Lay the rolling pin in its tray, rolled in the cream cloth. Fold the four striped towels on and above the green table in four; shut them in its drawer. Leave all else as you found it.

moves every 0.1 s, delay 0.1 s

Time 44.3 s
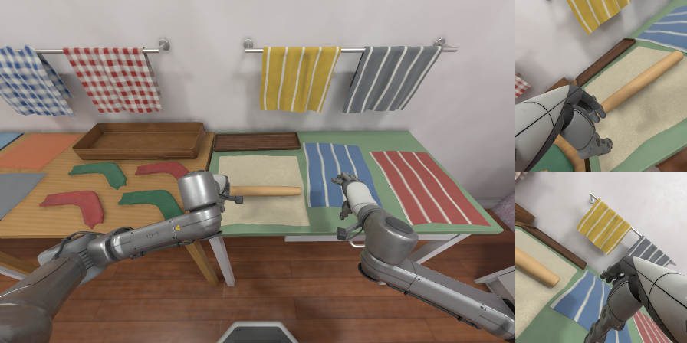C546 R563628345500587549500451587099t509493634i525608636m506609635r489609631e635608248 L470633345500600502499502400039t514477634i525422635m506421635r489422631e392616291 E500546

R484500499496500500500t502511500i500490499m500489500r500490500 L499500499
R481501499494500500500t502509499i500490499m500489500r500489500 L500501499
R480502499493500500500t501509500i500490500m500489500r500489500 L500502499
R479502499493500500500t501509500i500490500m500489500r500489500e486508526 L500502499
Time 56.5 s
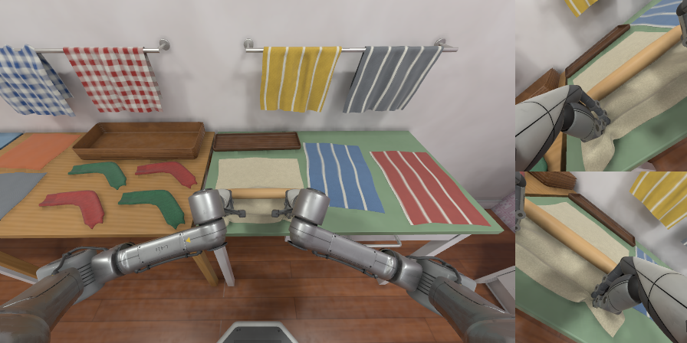C546 R527652344500600498500502600000t517544635i526556636m507557636r489552632e602625279 L471652345501600498499498400000t520441628i528439636m505453630r489448631e392622284 E500546

Rt505539479 Lt501482489
Rt505539479 L500499499t501482489
R500498499t505539479 L500498499t501482489
R500497499t505539479 L500496499t501482489
R500495500t505539479 L500495499t501483491i493523490m500500501
R501494500t505539479 L501494500t500487493i494520491m501499501
R501494500t505539479 L501494500t501484491i493522490m501500500
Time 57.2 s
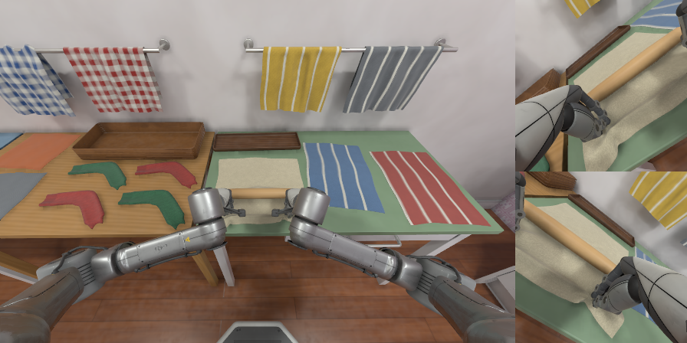C546 R527650345500600498500502600000t517544635i526556636m507557636r489552632e602625280 L471650345501600498499498400000t520441629i529439636m505452631r489448631e392621284 E500546

R500494500t505539479 L500494500t499492494i494517492m500496501r500496501
R500494501t505539479 L500494500t498503502i493508497m500495503r500496500
R500494501t505539479 L500494500t496518506i495499500m501489504r500492500
R500494500t505539479 L500494500t497517506i497498501m501491504r500495500
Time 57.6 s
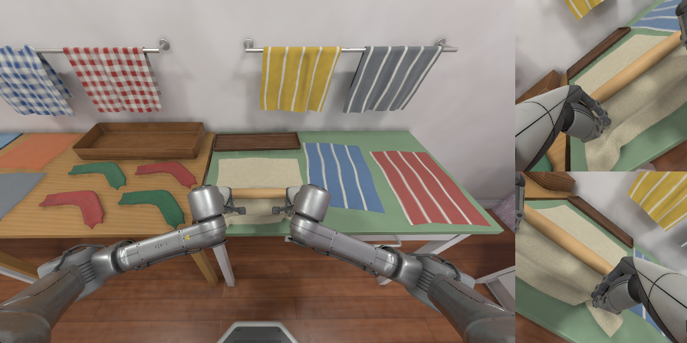C546 R527648345500600498500502600000t517544635i526556636m507557636r489552632e602625281 L471648345501600498499498400000t520443629i527439636m506447633r489444631e393621285 E500546

R500495500t505539479 L500495500t496519504i500497500m500490502r500493500
Rt505539479 Lt497516502i500494500m500491501r500492500
Rt505539479 L500498499t498512500i499491500m500490500r500491500
R500499499t505539479 Lt498511500i499490500m500489500r500490500
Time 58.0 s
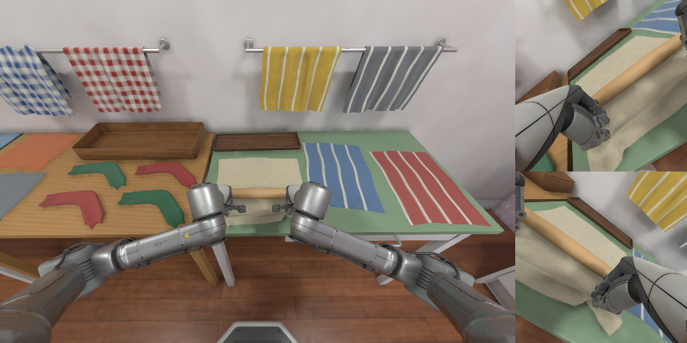C546 R527647345500600498500502600000t517544635i526556636m507557636r489552632e602624281 L471647345501600498499498400015t516465634i526434636m506435635r489434631e393620286 E500546

Rt505539479 Lt498511500i499489500m500489500r500489500
Rt505539479 Lt498510500i499490499m500489500r500489500
Rt505539479 Lt498511500i499489499m500489500r500489500
Rt505539479 Lt498511500i500489499m500489500r500489500
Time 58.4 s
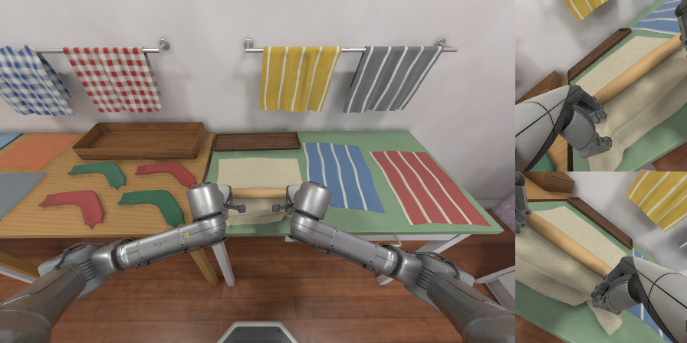C546 R527647345500600498500502600000t517544635i526556636m507557636r489552632e602624282 L471647345501600498499498400041t514478634i525421635m507420635r489420631e393620286 E500546

Rt505539479 Lt499509500i500491500m500491500r500491500
Rt505539479
Rt505539479
Rt505539479
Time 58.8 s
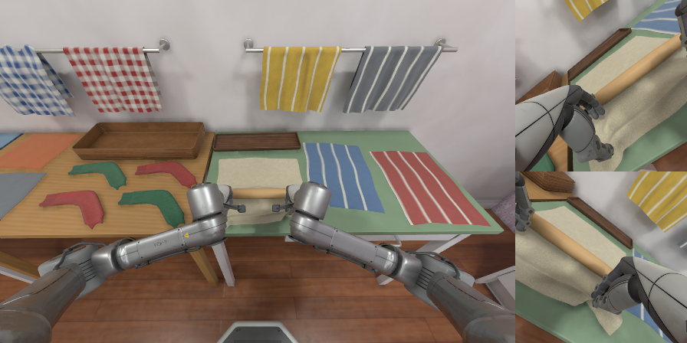C546 R527647345500600498500502600000t517544635i526556636m507557636r489552632e602624282 L471647345501600498499498400058t513486634i525412635m507412635r489411631e393620286 E500546

Rt505539479 Lt500497500i500501500m500501500r500501500
Rt505539479 L500500497500500501500t501496500i500504500m500504500r500504500
Rt505539479 L499502494t500493500i500503500m500501500r500506500
Rt505539479 L499503493t500500501i500501500r500501500
Rt505539479 L499504494t500498500i500502500m500503500r500502500
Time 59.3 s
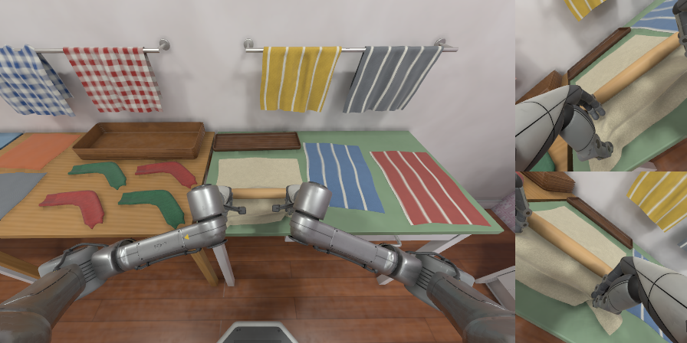C546 R527647345500600498500502600000t517544635i526556636m507557636r489552632e601624282 L471648344500600498499498400051t513481634i525415635m507413635r489416631e392621285 E500546

Rt505539479 L499504496t501497500i500505500m500505500r500504500
Rt505539479 L500505497
Rt505539479 L500506498t500499500i500501500m500501500
Rt505539479 L500506498t501487498i499507499m500503499
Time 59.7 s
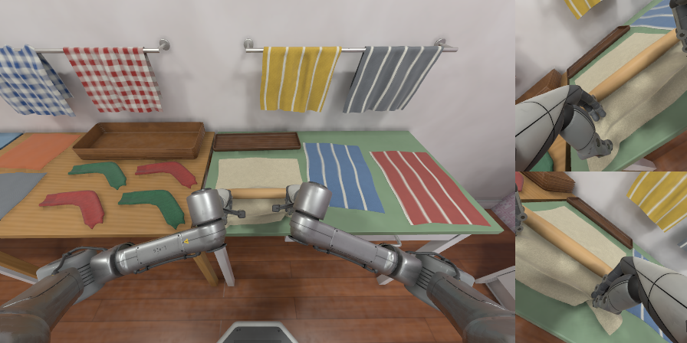C546 R527647345500600498500502600000t517544635i526556636m507557636r489552632e602624282 L471650343500600498499498400044t514479634i525419635m507418635r489419631e392622283 E500546

Rt505539479 L500504498t500501500i500501500m500501500
Rt505539479 Lt499500500r500501500
Rt505539479 L500500499t499505501m500501501
Rt505539479
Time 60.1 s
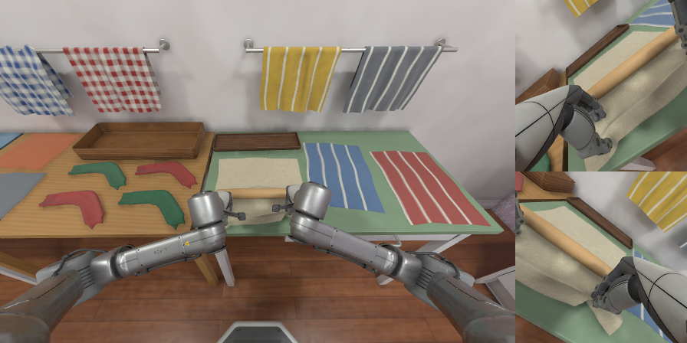C546 R527647345500600498500502600000t517544635i526556636m507557636r489552632e602624282 L471651343500600498499498400041t514478634i525420635m506420635r489420631e392622282 E500546

Rt505539479
Rt505539479
Rt505539479 Lr500499500
Rt505539479 L500501499
Rt505539479 L500502499
Rt505539479 L500502499
Rt505539479 L500502499
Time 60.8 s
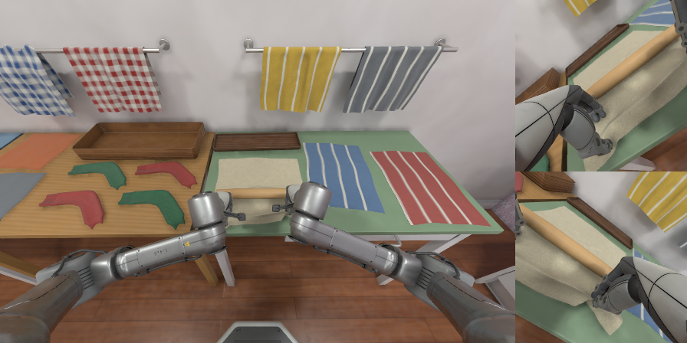C546 R527647345500600498500502600000t517544635i526556636m507557636r489552632e602624282 L471652343500600498499498400041t514478634i525420635m506421635r489420631e392623282 E500546

Rt505539479 L500503499
Rt505539479 Lm500499500
Rt505539479
Rt505539479
Rt505539479
Rt505539479
Rt505539479
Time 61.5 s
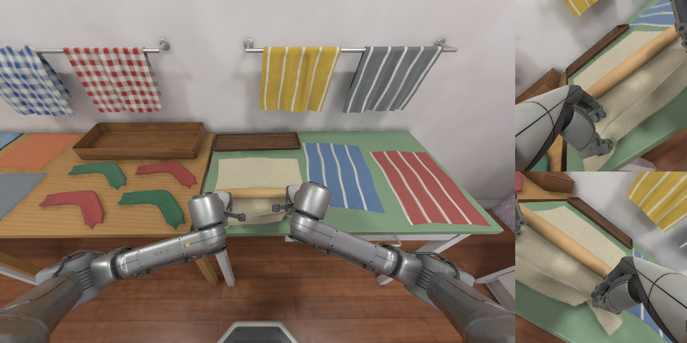C546 R527647346500600498500502600000t517544635i526556636m507557636r489552632e601624282 L471652343500600499499499400041t514478634i525421635m506421635r489420631e392623282 E500546

Rt505539479 Lm500498501
Rt505539479 Lt501497500i500502500m500502500r500503500
Rt505539479 L500502499t501495500i500504500m500504500r500505500
Rt505539479 Lt501495500m500505500r500505500
Rt505539479 Lt501495500i500504500m500504500r500505500
Rt505539479 Lt501496500i500504500m500505500r500505500
Rt505539479 Lt501496500i500504500m500505500r500505500
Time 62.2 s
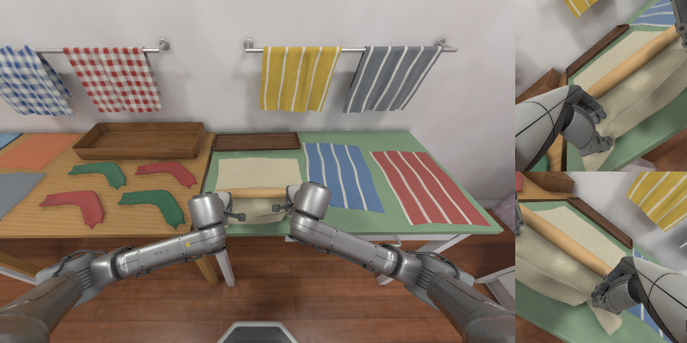C546 R527647346500600498500502600000t517544635i526556636m507557636r489552632e601624282 L471652343500600499499499400031t515472634i525424635m506426635r489426631e392623282 E500546

Rt505539479 Lt501496500i500504500m500505500r500505500
Rt505539479 Lt501496500i500504500m500505500r500505500
Rt505539479 Lt501496500i500505500m500505500r500505500
Rt505539479 Lt501496500m500505500r500505500
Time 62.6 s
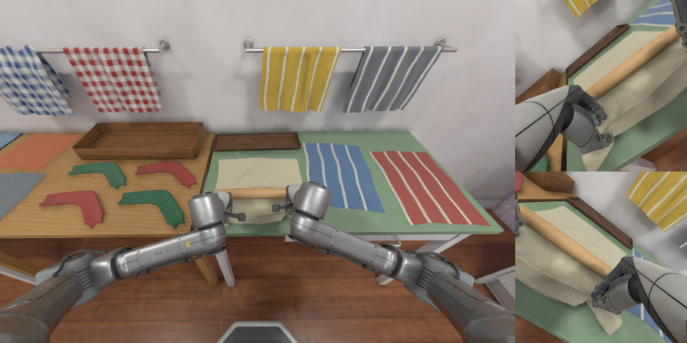C546 R527647346500600498500502600000t517544635i526556636m507557636r489552632e601624282 L471652343500600499499499400022t516468634i525427635m506432635r489432631e392623282 E500546

Rt505539479 Lt501496500i500505500m500505500r500505500
Rt505539479 Lt501496500i500505500m500505500r500505500
Rt505539479 Lt501496500i500505500m500505500r500506500
Rt505539479 Lt501496500i500506500m500505500r500506500
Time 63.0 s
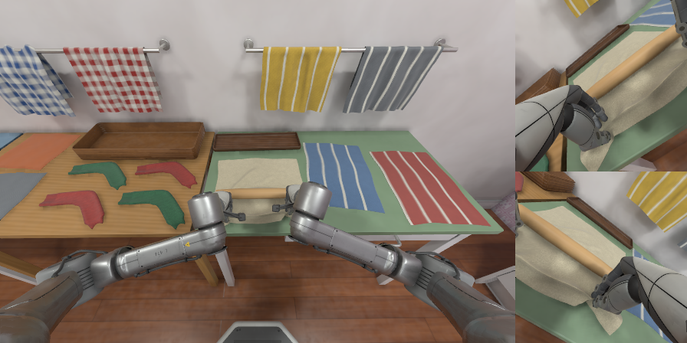C546 R527647346500600498500502600000t517544635i526556636m507557636r489552632e601624282 L471652343500600499499499400013t516463634i525431636m506437636r489439632e392623282 E500546

Rt505539479 Lt501496500i500504500m500505500r500506500
Rt505539479 L500502498t501496500i500501500m500505500r500506500
Rt505539479 Lt501495500m500506500r500505500
Rt505539479 Lt501495500m500506500
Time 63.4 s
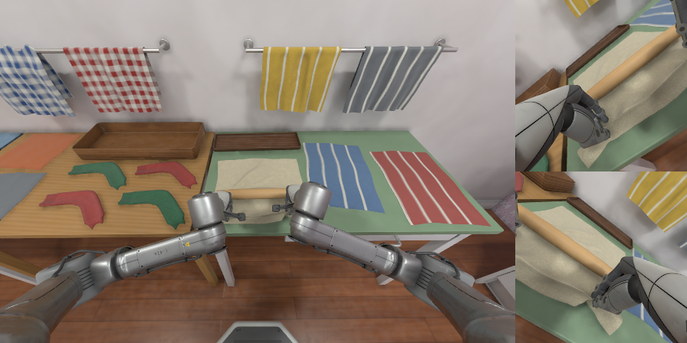C546 R527647346500600498500502600000t517544635i526556636m507557636r489552632e601624282 L471652343500600499499499400006t517460635i525432636m506443636r489446632e392623282 E500546

Rt505539479 Lt501494499m500506499
Rt505539479 Lt501492498i499506499m500503499r500498500
Rt505539479 Lt503478492i498514496m499507496r500499500
Rt505539479 Lt504466484i497521492m499510494
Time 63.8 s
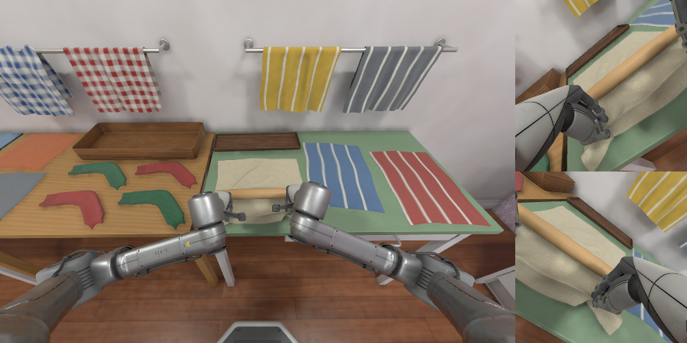C546 R527647346500600498500502600000t517544635i526556636m507557636r489552632e601624282 L471652343500600499499499400002t517459635i525435636m507446636r489447632e392623282 E500546

Rt505539479 Lt505462481i497519492m499513493
Rt505539479 Lt504465481i497516493
Rt505539479 L500501499t504465482
Rt505539479 L500502499t504465481
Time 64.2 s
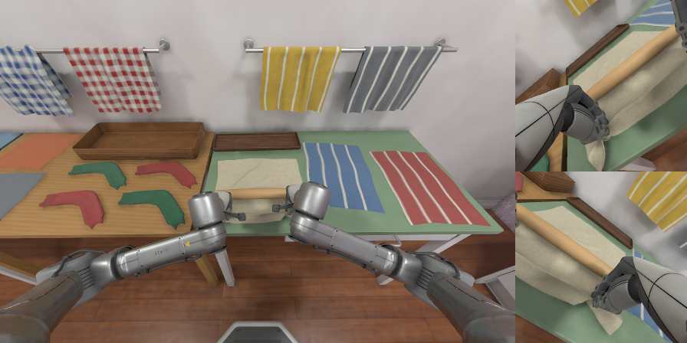C546 R527647346500600498500502600000t517544635i526556636m507557636r489552632e602624282 L471652343500600499499499400000t518455634i523440634m508445636r489447632e392623282 E500546

Rt505539479 Lt504465481
Rt505539479 Lt504465481
Rt505539479 Lt504465481
Rt505539479 Lt504465481
Rt505539479 Lt504465481
Rt505539479 L500499500t504465481
Rt505539479 L500497500t504465481
Rt505539479 L500496501499500500500t504465481
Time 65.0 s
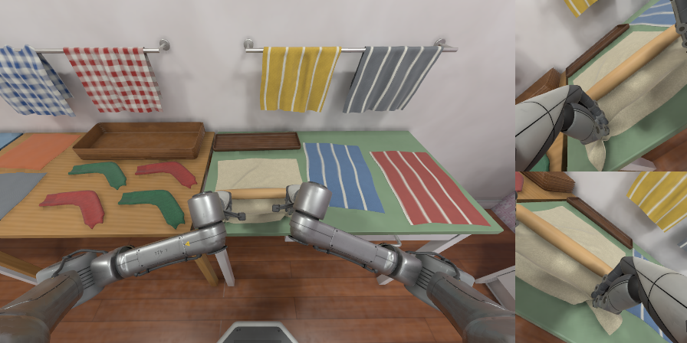C546 R527647346500600498500502600000t517544635i526556636m507557636r489552632e601624282 L471651343500600498499498400000t518455634i523440634m508445636r489447632e392622283 E500546

Rt505539479 L500494502t504465481
Rt505539479 L500492502t504465481
Rt505539479 L500491502t504465481
Rt505539479 L500492502t504465481
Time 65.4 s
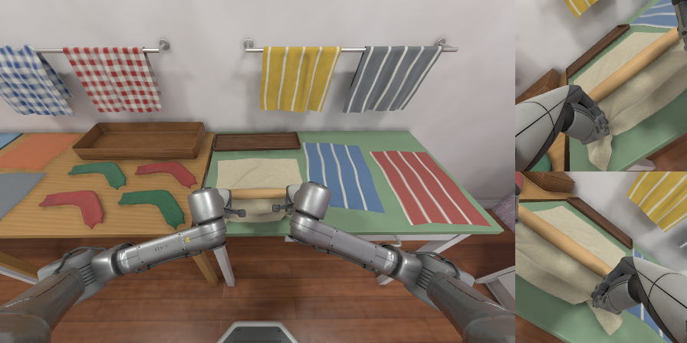C546 R527647345500600498500502600000t517544635i526556636m507557636r489552632e601624282 L471649344500600497499497400000t518455634i523440634m508445636r489447632e393622284 E500546

Rt505539479 L500495501t504465481
Rt505539479 Lt504465481
Rt505539479 Lt504465481
Rt505539479 L500499499t504465481
R500498500t505539479 L500498500t504465481
R500496501t505539479 L500496501499500500500t504465481
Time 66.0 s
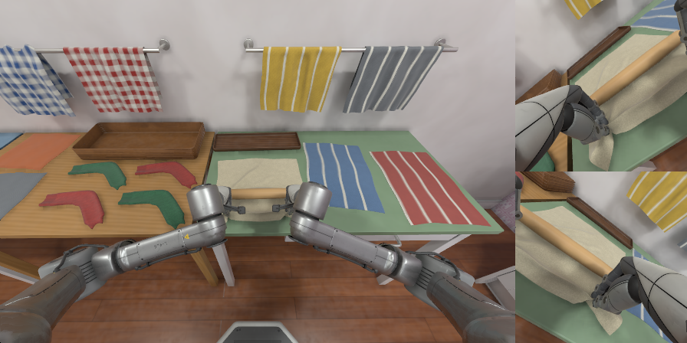C546 R527647345500600498500502600000t517544635i526556636m507557636r489552632e602624282 L471648345500600497499497400000t518455634i523440634m508445636r489447632e393621285 E500546

R500494502499500500500t505539479 L500494503498500500500t504465481
R499492504497500500500t505539479 L500491506497500500500t504465481
R499490507496500500500t505539479 L500488509496500500500t504465481
R500488509495500499500t505539479 L500486511495500500500t504465482
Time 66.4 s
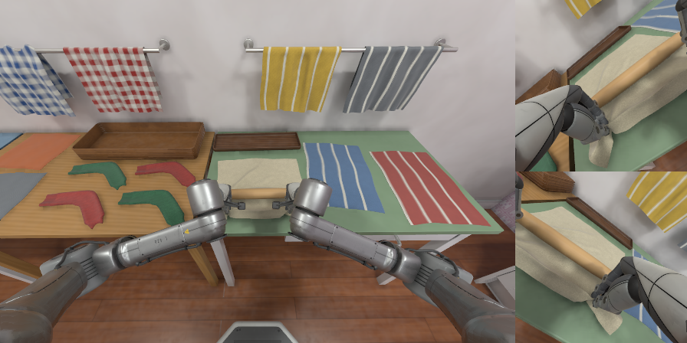C546 R527644347500600495500505600000t517544635i526556636m507557636r489552632e600623285 L471645347500600494499494400000t518455634i523440634m508445636r489447632e394619289 E500546

R500488511494500499500t505539479 L500486512495500500500t504465482
R500488512494500500500t505539479 L501487514495500500500t504465482
R499488513494500500500t505539480 L500488515494499500500t504465481i499517492r500501500
R500489515494500500500t505539480 L500489516494500500500t504465481
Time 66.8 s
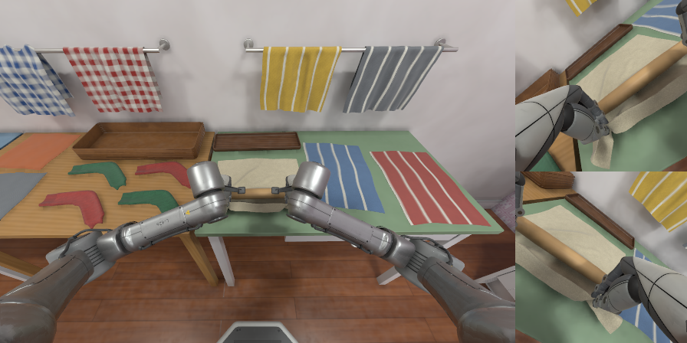C546 R527640351500599487500513599000t517544635i526556636m507557636r489552632e597619292 L471640352500599487499487401000t518454634i523440634m509445636r489447632e397616295 E500546

R500489517494500500500t505539480 L500490516494500500500t504465481
R500491518494500500500t505539480i493478489 L500491518494500500500t504466482
R500493518493501500500t505539480 L500493518493500500500t504465482e507487517
R500496518493500500500t505539480 L500496518493500500500t504466482i496516493e507487516
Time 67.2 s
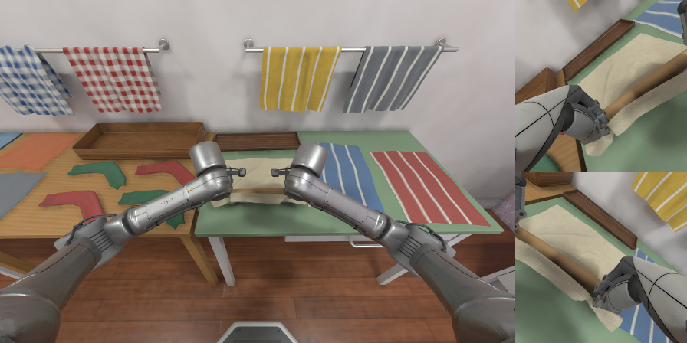C546 R527636358500598478501522598000t517545635i527556636m507557636r489552632e594615299 L471636359500597477500477403000t518454634i526441634m509444637r489448632e400611302 E500546

R501499518493500500500t505538480 L500499518493500500500t504466482
R501502518493500500500t505538480 L500502519493500500500t504466482
R500503519493500500500t505538480 L500503519493500500500t504466481m496515492
R500504518493500500500t505538480 L500504518493500500500t504466481
